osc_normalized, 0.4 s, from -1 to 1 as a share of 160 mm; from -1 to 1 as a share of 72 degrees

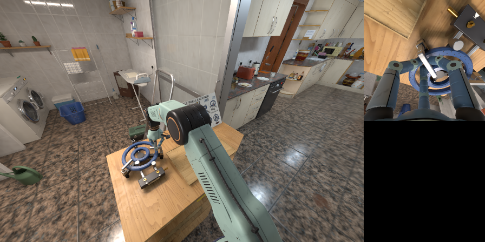R 604 104 113, -4 3 -100, -21 98 4, 11, tips 0 -12 145, 15 9 147, -10 3 145. Base. Camera 50 174 713, 74 -33 -59, -41 -91 0

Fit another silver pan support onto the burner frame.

[0.000, 0.000, -0.058, 0.000, 0.000, 0.000, 1.00, 0.000, 0.000, 0.000, -0.006, -0.001, 0.000, 0.002, 0.008, 0.006, 0.000, 0.000, 0.000]
